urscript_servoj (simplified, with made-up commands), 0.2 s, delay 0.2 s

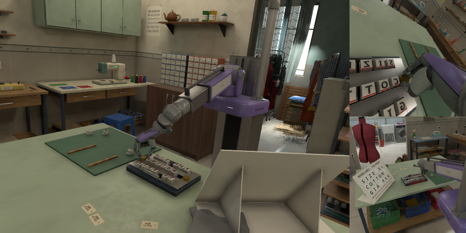R joints -13 77 147 -34 -57 66, 744 80 46, 0 0 -100, 78 -63 0, 17, tips 15 32 121, 24 64 123, 5 63 122, -8 29 69, -16 30 59. Torso joints 668. Base. Camera 1354 862 518, -68 -68 -27, -72 69 8
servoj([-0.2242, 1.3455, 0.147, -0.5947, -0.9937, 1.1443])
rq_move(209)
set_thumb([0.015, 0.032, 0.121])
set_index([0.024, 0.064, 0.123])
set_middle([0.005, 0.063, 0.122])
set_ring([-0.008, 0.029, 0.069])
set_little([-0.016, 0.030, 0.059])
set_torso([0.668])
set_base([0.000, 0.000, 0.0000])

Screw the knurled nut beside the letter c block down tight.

servoj([-0.1809, 1.3391, 0.130, -0.4573, -0.8269, 0.7948])
rq_move(203)
set_thumb([0.014, 0.030, 0.120])
set_index([0.024, 0.065, 0.123])
set_middle([0.005, 0.064, 0.122])
set_ring([-0.008, 0.029, 0.071])
set_little([-0.016, 0.030, 0.061])
set_base([0.000, 0.000, 0.0001])
